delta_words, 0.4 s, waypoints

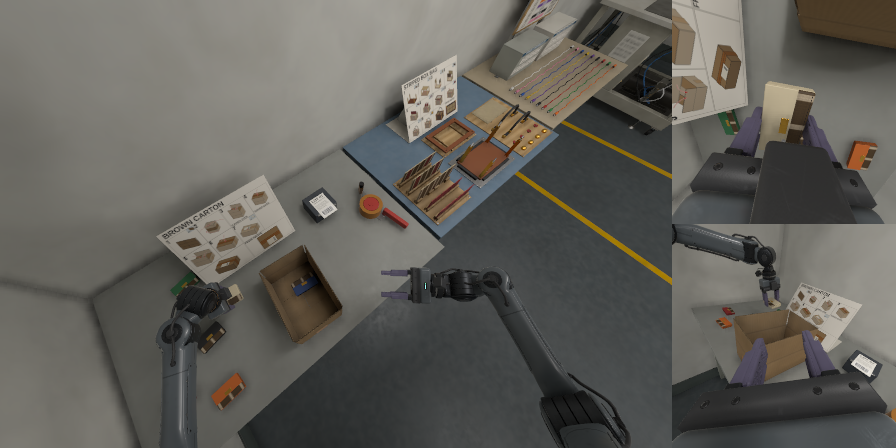R 143 710 166, -98 16 8, 2 -34 94, 50. L -370 839 144, -9 98 20, 53 21 -82, 57. Base. Head 0 63. Camera 1019, 0 89 45, 100 0 0

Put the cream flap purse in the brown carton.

R right 0 L right 136 up 58 away 3 tipaway 8 cw 1 tipright 6 close 4 B500500500
